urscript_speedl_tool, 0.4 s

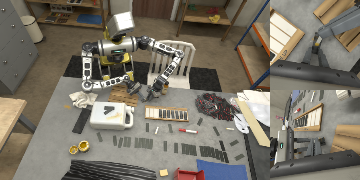R 109 1097 727, 68 58 -45, -72 63 -29, 1. L 166 1131 741, -32 94 -12, -36 0 93, 23. Base. Camera 1848, 4 81 59, 100 -4 0

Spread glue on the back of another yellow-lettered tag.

speedl(in_tool([0.029, 0.053, -0.030, 0.00, 0.00, 0.00]), a=5) # right
rq_move(254) # right
speedl(in_tool([0.000, 0.000, 0.000, 0.00, 0.00, 0.00]), a=5) # left
rq_move(225) # left
set_base([0.000, 0.000, 0.000])
